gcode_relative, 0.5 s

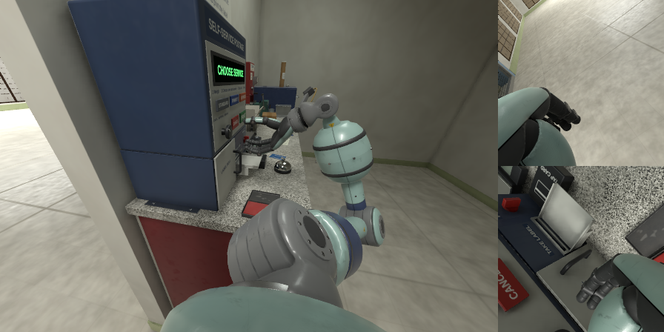R 168 -577 1167, 100 0 1, 1 -33 -95, 60, tips 15 10 124, 21 84 126, 4 85 125, -12 85 122. L 379 -57 1294, 0 0 -100, -100 0 0, 96, tips 15 12 123, 21 -106 124, 4 -106 125, -13 -107 122. Camera 66 -90 1309, 18 -87 -46, -98 -21 1

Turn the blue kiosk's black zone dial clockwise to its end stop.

T1 G91 G1 X43.2 Y11.4 Z5.5 A0.0 B0.0 C0.8 S41.8
T1 M100 (thumb) 0.1 5.1 0.1
T1 M100 (index) 0.0 -5.5 0.0
T1 M100 (middle) 0.1 -5.1 0.1
T1 M100 (ring) 0.1 -5.8 0.0
